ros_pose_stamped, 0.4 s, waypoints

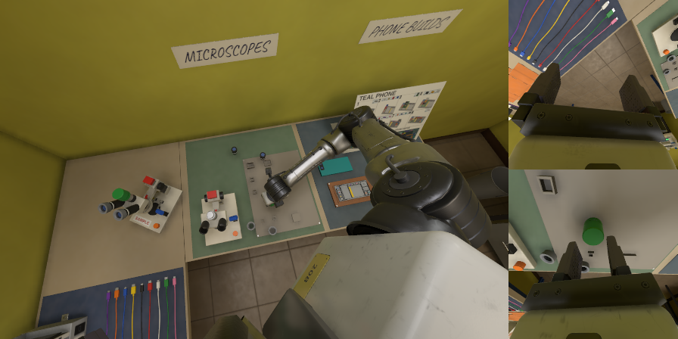R 244 -227 847, 0 0 -100, -44 -90 0, 41. L 325 375 1143, 0 0 -100, 0 -100 0, 94. Base. Head -50 69. Camera 196 -43 1646, 23 -28 -93, -77 -64 0
right_pose: {position: {x: 0.2438, y: -0.2267, z: 0.8470}, orientation: {x: 0.975, y: -0.224, z: 0.002, w: 0.001}}
right_gripper: {position: 0.0408}
left_pose: {position: {x: 0.3248, y: 0.3752, z: 1.1426}, orientation: {x: 1.000, y: 0.000, z: 0.000, w: 0.000}}
left_gripper: {position: 0.0940}
base: {forward: 0.0000, left: 0.0000, turn_left: 0.000}
head: {pan: -0.873, tilt: 1.200}

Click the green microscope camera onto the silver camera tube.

right_pose: {position: {x: 0.2440, y: -0.2264, z: 0.8316}, orientation: {x: 0.977, y: -0.214, z: 0.002, w: 0.000}}
left_pose: {position: {x: 0.3248, y: 0.3750, z: 1.1424}, orientation: {x: 1.000, y: 0.000, z: 0.000, w: 0.000}}
head: {pan: -0.871, tilt: 1.199}
